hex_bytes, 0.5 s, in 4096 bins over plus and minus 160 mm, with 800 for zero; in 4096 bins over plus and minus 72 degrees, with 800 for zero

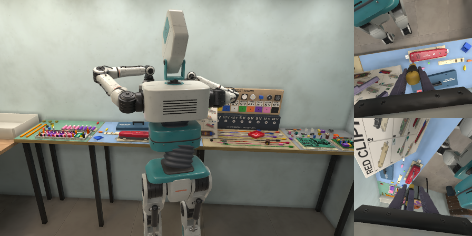R -67 458 1465, -66 73 -16, 24 0 -97, 44. L -175 483 1444, 0 100 0, -100 0 4, 35. Base. Camera 712, 1 35 94, 100 -2 0

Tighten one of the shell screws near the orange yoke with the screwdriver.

800800800800800800A8580C8388028067FB359FD3800800800
